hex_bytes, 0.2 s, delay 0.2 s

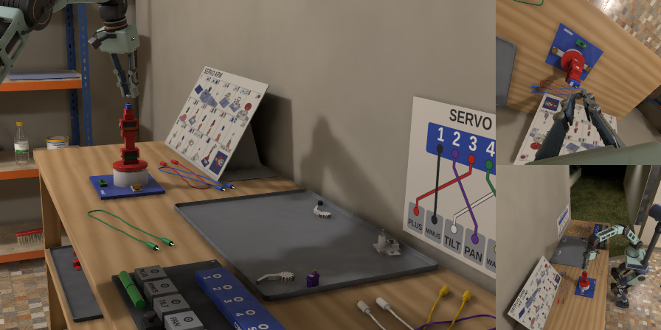R -334 256 1804, 11 96 26, -92 0 40, 18. Base. Camera 540, 0 25 97, 100 -1 0

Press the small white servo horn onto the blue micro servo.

81C8027FE800800800FF7800800800
